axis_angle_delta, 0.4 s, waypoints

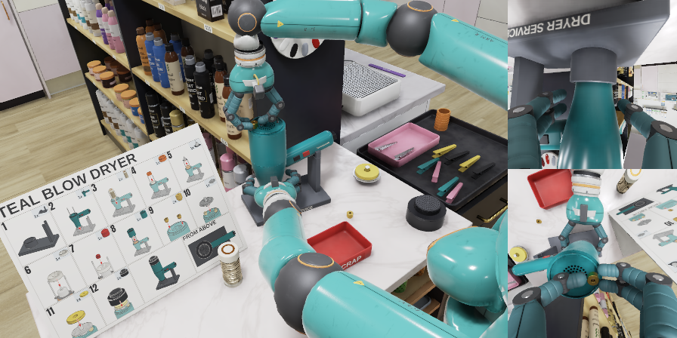R 587 -290 246, 1 1 -100, 75 66 1, 14, tips 0 -16 129, 12 15 130, -12 15 131. L 571 -312 85, 50 -80 -34, 85 53 1, 74, tips 0 46 145, 12 -45 146, -12 -46 147. Base. Camera 197 410 735, 40 -69 -60, -89 -45 -8

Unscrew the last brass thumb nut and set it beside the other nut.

right position: -0.1 -0.1 0.0; rotation: 0.00 0.00 1.00 2.6; gripper: 0.6; thumb: 0.0 0.6 -0.2; index: 0.0 -0.4 -0.1; middle: 0.0 -0.5 -0.2
left position: -0.1 0.0 0.0; gripper: 7.4; thumb: 0.0 0.0 0.0; index: 0.0 -0.1 0.0; middle: 0.0 0.0 0.0
base: 0.0 0.0 0.0
